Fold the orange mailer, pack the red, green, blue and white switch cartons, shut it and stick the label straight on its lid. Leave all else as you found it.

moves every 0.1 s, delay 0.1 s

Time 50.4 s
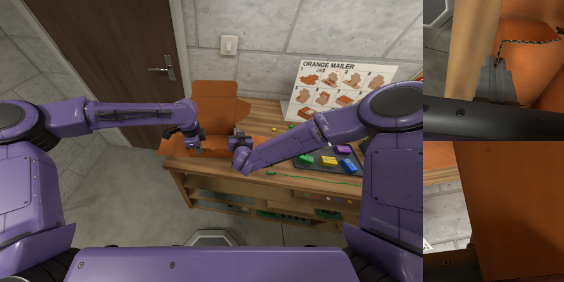C552 R531621361500532595400500500002e586541299 L490624334514599504501496600003e408550296 E500552

hold
R499509498495499500505
R500509495492499500500
R500509491489500500500
R500507490490500501505
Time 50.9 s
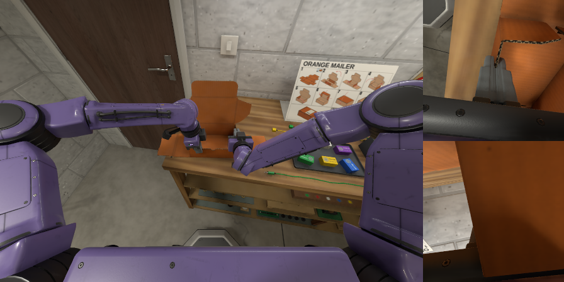C552 R531622359500536593400500500003e587540297 L490624333514599503501496600003e408550296 E500552

R500505492497500500500
R500503494504500500500e504511504
R500502495505500500500e504513505
R500502496
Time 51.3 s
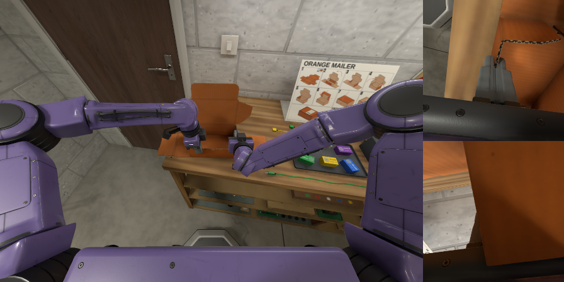C552 R532622358500537593400500500003e588541297 L490624333514599503501496600003e408550296 E500552

hold
hold
hold
R500504497502499500490
L500497502501498500527
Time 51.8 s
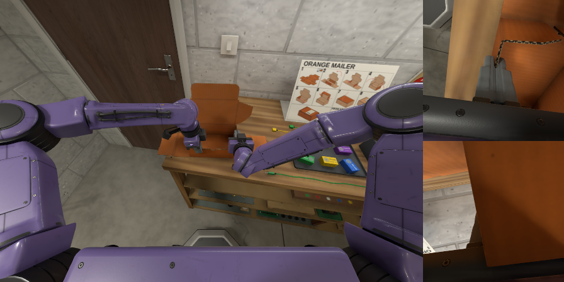C552 R532622358501536593400500501002e589542297 L490624333514599504502496600003e408550296 E500552

R499504498 L500482502
L498466503500496500500e497486493
L489461506497485499500e492484489
R500504498 L477468512494472497500e485487485
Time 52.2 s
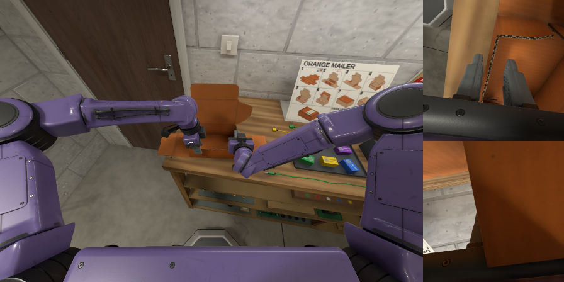C552 R531622357500536593400500500002e588542297 L489618334514599505499495600030e407547294 E500552

L465479519492457495500e479491482
L456488524490447493500
L451492527489441492500
L449495528488439492500e477497480
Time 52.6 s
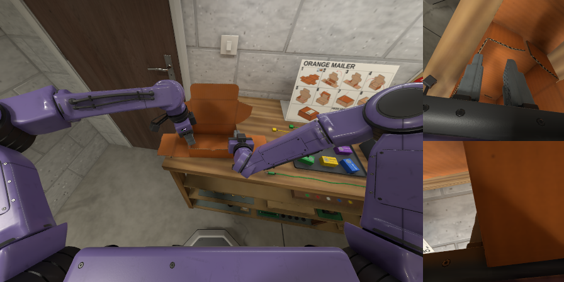C552 R531622357500536593400500500002e589542297 L478611340518598504453506588030e400544287 E500552

L448495529488438492500e479498481
L448496528488439492500e481500482
L447500525489445491500e479504482
L447506521490455489470
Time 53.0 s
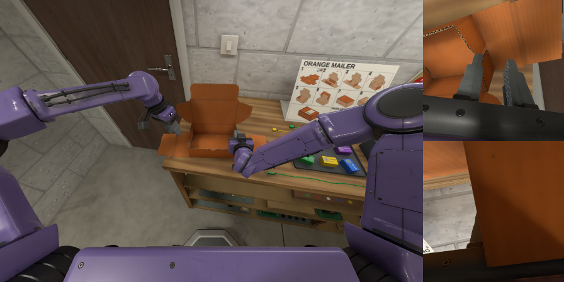C552 R531622357500535593400500500002e589542297 L461609349525597506409521536030e393544281 E500552

L447516515492471485500
L446525509495485481500
L446531505498494478500
L448532502499498479500
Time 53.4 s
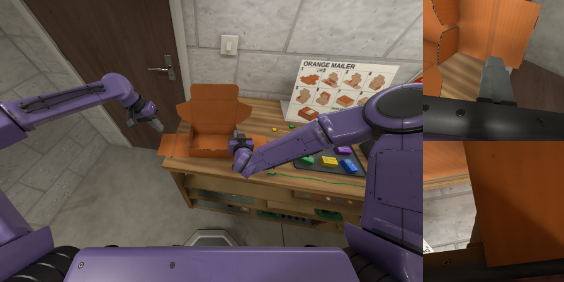C552 R531622357500536593400500500002e589542297 L444614353540592507408539503000e384552274 E500552

L462523501500500485500
hold
hold
L499501500500500499500
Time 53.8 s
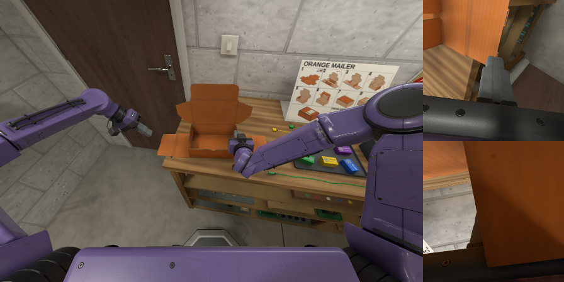C552 R531622357500536593400500500002e589542297 L432621354554584507416554502000e380559271 E500552

hold
hold
hold
hold
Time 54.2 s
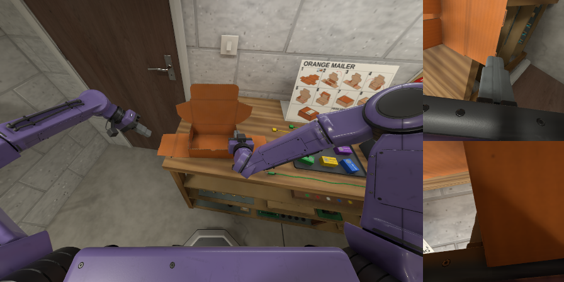C552 R531622357500536593400500500002e589542297 L432621354554584507416554502000e380559271 E500552

hold
L501500501
L502500502
hold
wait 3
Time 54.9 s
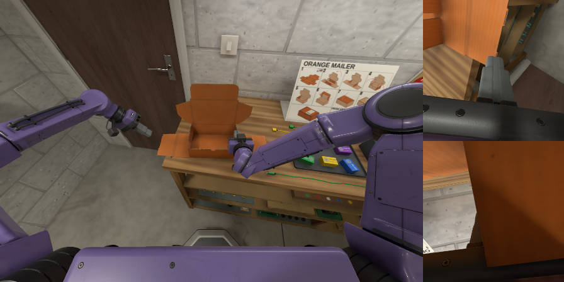C552 R531622357500536593400500500002e589542297 L432621354554584507416554502000e380559271 E500552

R502504499501500503500e507509501 L497513499500500495500
R503504499501500506500e514513500 L495526499500499491500
R505504499501500508500e520516498 L498532499500499489500
R505504498501500509500e521517497 L505528499500499491500
L515521499
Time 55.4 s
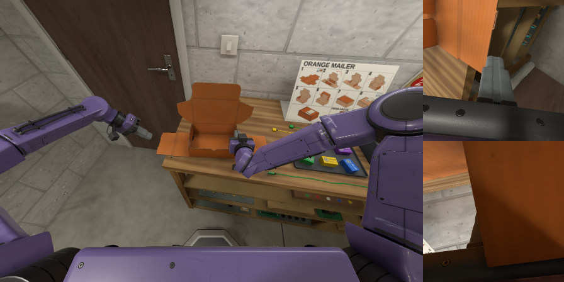C552 R532622357498536593400494500002e594545296 L432629354562578507421562502000e379564271 E500552

L522515499
L527512499
L527510499
R499504499501500498500 L519507500
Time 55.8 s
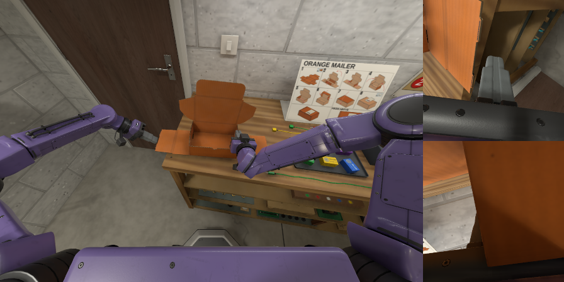C552 R533622357496535593400490500002e596546296 L438634353564576508423564502000e381564274 E500552

R498504499501500495500 L511502500
R497504499501500492500 L506489500e499498498
R496504499501500492500 L508476500e498495496
R497504499502500494500 L515464501501499501500
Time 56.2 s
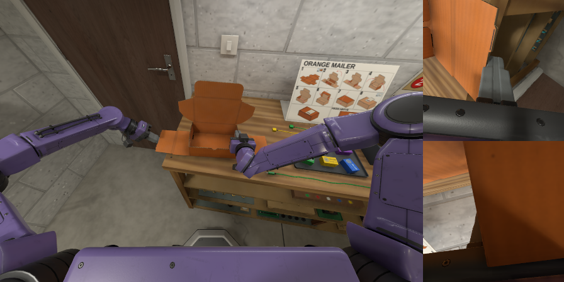C552 R532622357499536593400496500002e593545297 L442633353564576508423564501000e381564274 E500552

L522457502503498502500
L528458502504497503500
L532462503505496505540
L537471503505496506540
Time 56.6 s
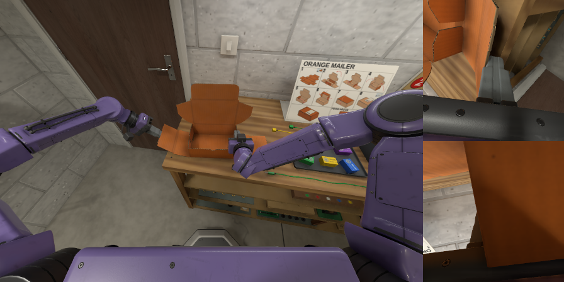C552 R531622357501536593400500501002e592545298 L449620354562578512422562502000e381558273 E500552

R500504499 L542478503506496506540
L546486503506496505530e516480513
L547493502506496504500e518483515
L547502503507495504500e520484517
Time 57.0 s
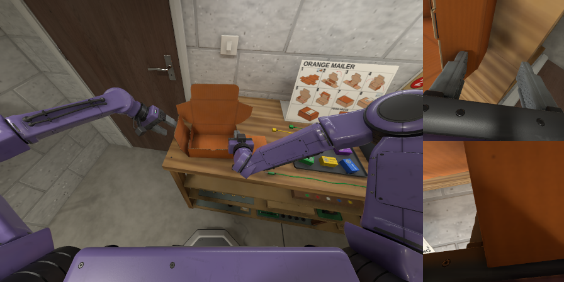C552 R531622357500536593400500500002e592545298 L462613355556581520418557502070e386551277 E500552

L545510503508495504500e524482519
L539514503508495506500e528479519
R500504499501500500500 L532515503509496510488
L525514504510496516500
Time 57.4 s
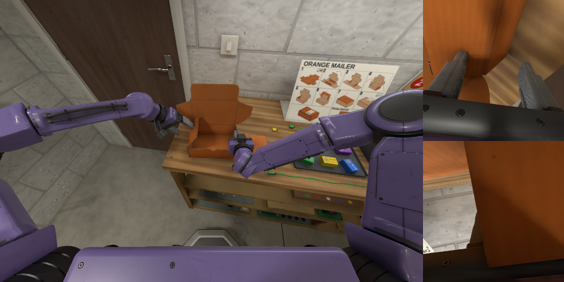C552 R531622357500536593400500500002e592545297 L476616356549582529414551501070e395544283 E500552

L520514503513495522478
L512517502516495529500e579442508
L504520501519495534500e591447504
L495521502517497533500e584463502
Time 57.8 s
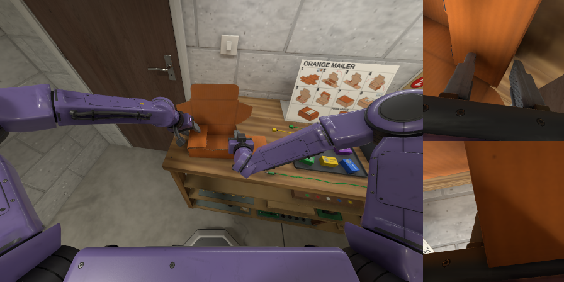C552 R531622357500536593400500500002e592545297 L483621356526586543404528502048e417527287 E500552

L488522502513498530507
L483523503510500527500
L483522503508500525507
L488514502505500518500
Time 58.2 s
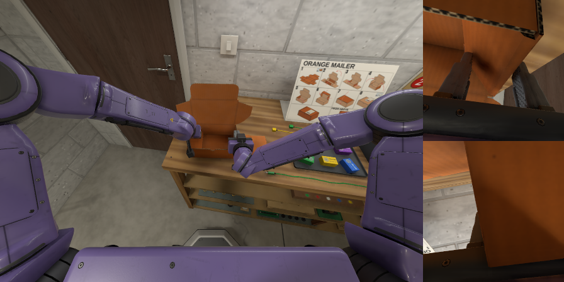C552 R531622357500536593400500500002e592545297 L479628357497583556400495502063e438523288 E500552

L493505501503500510460
L497500500501500504460
L498499500500500501460
L494501501500499502465
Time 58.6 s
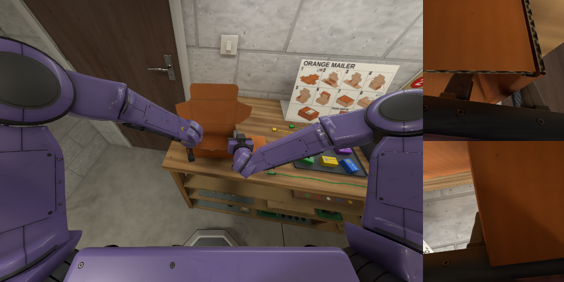C552 R530622357499536593400500499002e592545298 L478629357488580559401484502031e442522288 E500552

hold
hold
L501501501500499503500
hold
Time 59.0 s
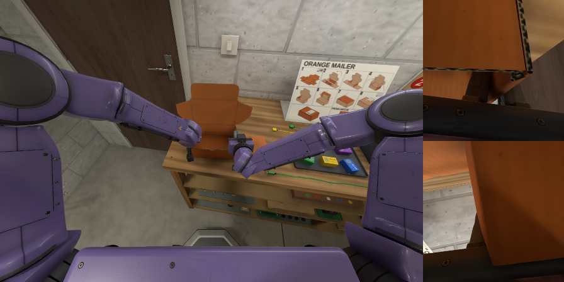C552 R531622357499537593400500499002e592545297 L477629357490580559401485503017e441522288 E500552

L501502501
hold
hold
L501508501500499503507
L501513501
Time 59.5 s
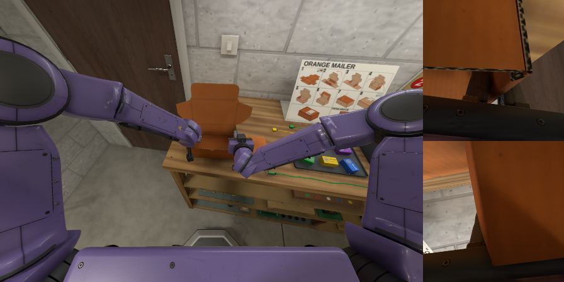C552 R531622357500537593400500500002e592545297 L477629357490580559401486503017e441523288 E500552

L501516501500499503507
L501517500500499502507
R502502501 L500516500500499502507
L500514500500498502507
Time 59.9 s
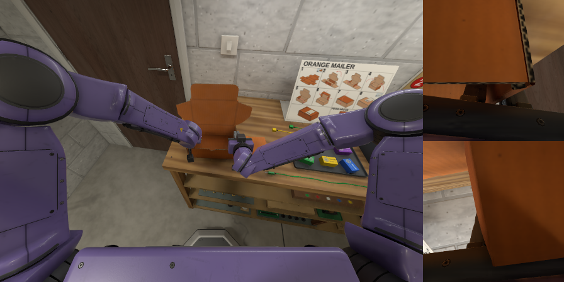C552 R531623357500538593400500500002e592545298 L477632357490580559401485503021e443524290 E500552

R501502501 L500513501500499502507
L500512501501498502519e505508506
L500511501e505507506
L501510502502499501500e505506505
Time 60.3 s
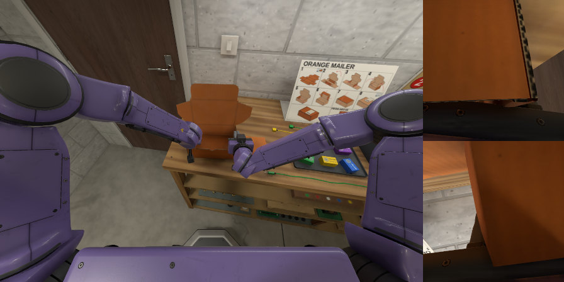C552 R531622357500537593400500500002e592545298 L477633357488581558401483503040e442525291 E500552

L501510502
L501508502
L501500502
L501491502
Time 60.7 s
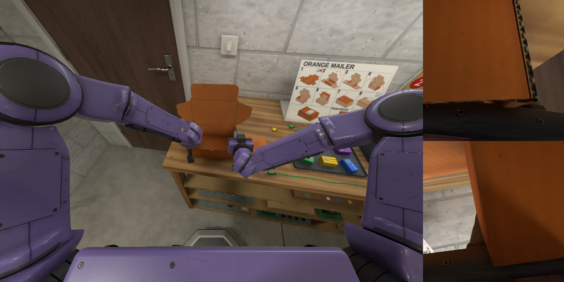C552 R531622357500537593400500500002e592545298 L477634357488581557401483503040e442525291 E500552

L501489502
hold
hold
hold
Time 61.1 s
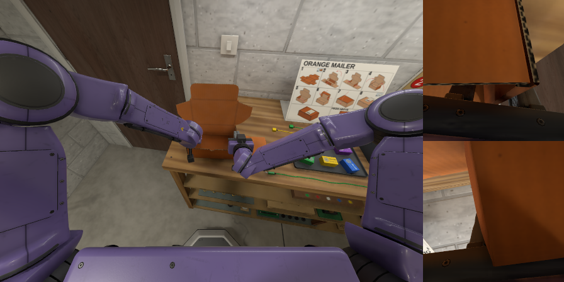C552 R531622357500537593400500500002e592545298 L477631357487580559402483502040e443523289 E500552

R501503502
hold
hold
hold
L500501501
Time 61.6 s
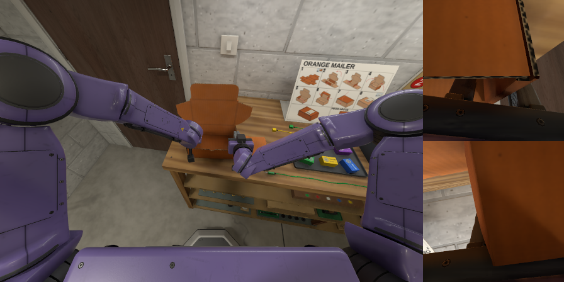C552 R531622357500537593400500500002e592545298 L477631357487580559402483502040e443523289 E500552

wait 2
L500491501498500499500
R501501502503500500528 L500483499495500498490
R501491502 L501482497487499496500e474498497
R501479501 L502489493479498494500e464508504
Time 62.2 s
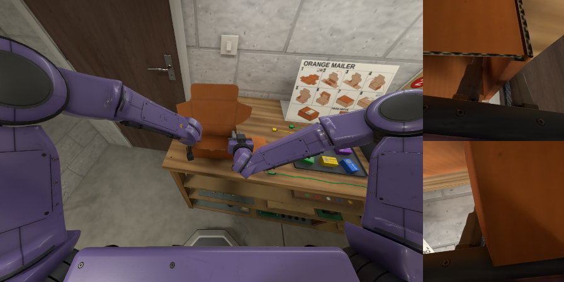C552 R531622357500536593400500500030e592545297 L477627356488583555401484502030e439521287 E500552

R501468501 L503495490473497493500e460518511
R502465500498500500500 L503497488471498492500
R512474502486498503500 L503497487470498491500
R523485504472497505500 L503497487471498491500
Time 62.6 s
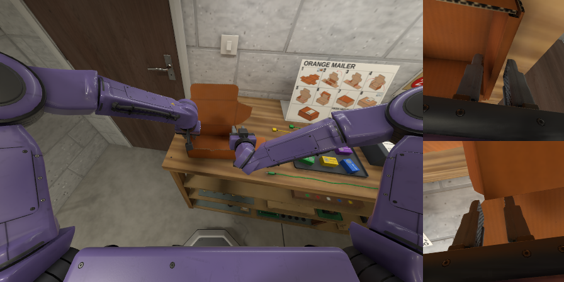C552 R533612357500539592400500500030e596538291 L478625353494596527400493503030e428528291 E500552

R530492504462495508500 L503497491479499493500
R531494503459494510500e531479457 L503498495488500496477
R528492503460494511500e525491468 L501500498495500498500
R525490503462494511500e524509483 L500500499
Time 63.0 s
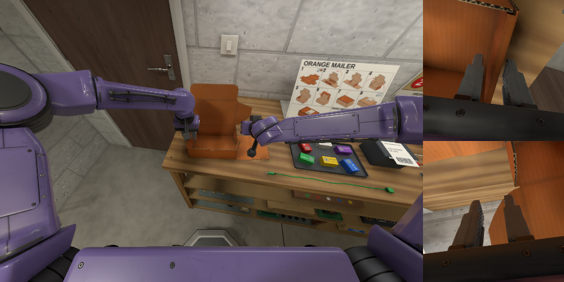C552 R543611358492574567400491497030e607531278 L478624351500600509400500503010e424532293 E500552

R526490503461494511500e520520497 L499501502
R529491501458494511500e510522509 L499501508500499500500
R532495499460493512500 L500501514500498500500
R535503498467493515500 L500501518500497500500
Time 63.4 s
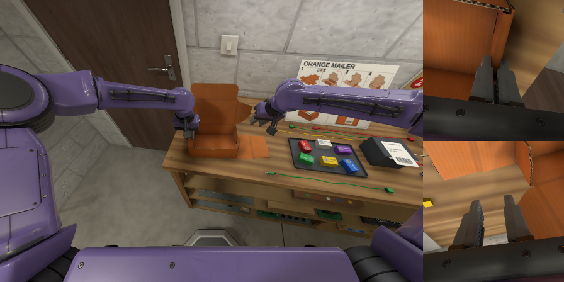C552 R553607360480594529402479499030e612537278 L478624353501600509400500502009e424533294 E500552

R539514499478494517470 L500501516
R544525499488496519500 L500501511
R547533499495498520500
R549535499498499520500
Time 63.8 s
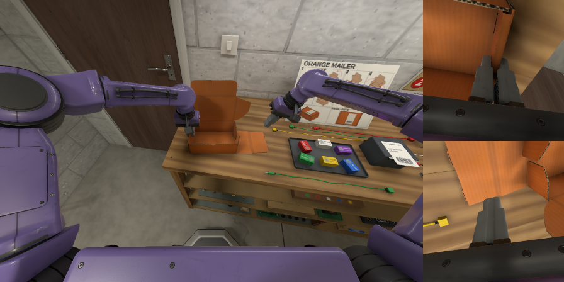C552 R566613359459591509409459499000e619548278 L478624357500600509400500500009e426535295 E500552

R542531500499500517500
R528521500500500511500
hold
hold
